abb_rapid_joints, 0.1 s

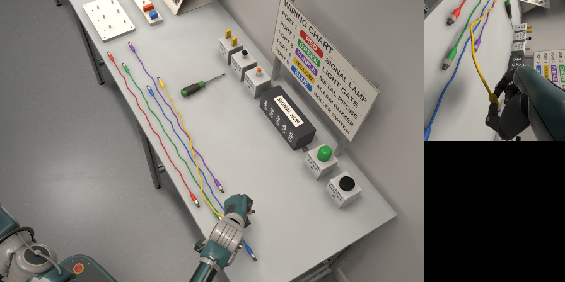R joints 54 84 -53 95 95 -42 -62, 571 -441 98, 49 -33 -81, 56 83 0, 2, tips 17 35 106, 19 59 108, 6 45 63, -10 43 56, -22 42 51. Torso joints 644. Base. Camera 146 -659 1300, 40 33 -86, 64 -77 0
MoveAbsJ [53.6,84.2,-53.2,95.3,95.4,-41.7,-62.2], vmax, fine, tool0;
g_MoveTo 2.3;
Set_thumb [17.3,34.6,106.2];
Set_index [19.2,58.8,108.1];
Set_middle [6.1,44.9,62.5];
Set_ring [-10.5,42.8,55.7];
Set_little [-22.1,41.7,50.6];
Set_torso [643.9];
Set_base [0.0,0.0,0.0];

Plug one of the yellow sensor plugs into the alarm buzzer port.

MoveAbsJ [53.1,83.7,-51.2,90.0,110.3,-47.4,-82.9], vmax, fine, tool0;
g_MoveTo 0.0;
Set_thumb [19.3,48.6,99.2];
Set_index [21.2,44.8,99.1];
Set_middle [6.2,44.2,62.6];
Set_ring [-10.7,43.1,55.6];
Set_little [-21.7,41.7,50.5];
